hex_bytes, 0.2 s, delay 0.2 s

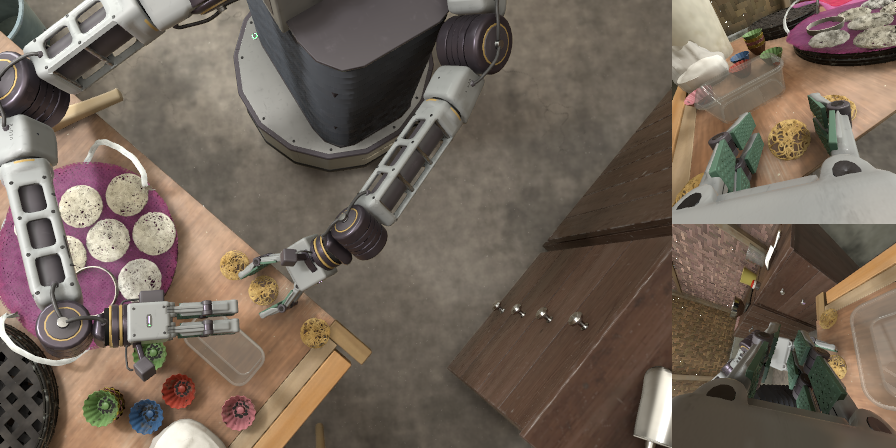R -180 887 -62, 93 37 5, -35 92 -17, 22. L -142 1032 -20, -78 46 -43, -48 0 87, 70. Camera 1061, 0 99 10, 100 0 0

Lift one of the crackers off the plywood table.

8008007FF800800800CDE7FF8067FF8008008005F9
